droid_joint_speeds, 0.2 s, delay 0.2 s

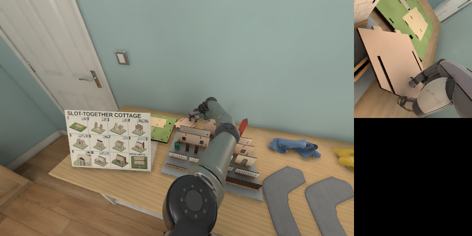R joints 101 117 73 45 -54 -64 -75, 129 -720 44, -2 -6 -100, 99 -15 -1, 10, tips 13 24 104, 13 55 105, 5 38 53, -9 36 47. Torso joints 719. Base. Head -75 40. Camera 72 -85 602, 20 -74 -64, -96 -27 0

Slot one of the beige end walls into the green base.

[-0.03, -0.01, 0.04, 0.00, 0.00, -0.02, 0.02, 1.00, 0.000, 0.000, 0.000, 0.000, 0.000, 0.000, 0.000, 0.000, 0.000, 0.000, 0.000, 0.000, 0.000, 0.000, 0.000, 0.00, 0.00, 0.00]
